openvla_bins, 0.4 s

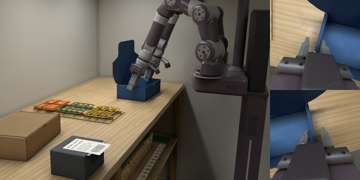R 78 -70 1880, -28 83 49, 42 -36 84, 36. L -18 -14 1652, -40 90 18, 30 -5 95, 36. Base. Camera 447, 2 -97 -23

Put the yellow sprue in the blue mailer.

118 114 91 109 131 101 82 123 112 97 124 136 95 80 128 128 128
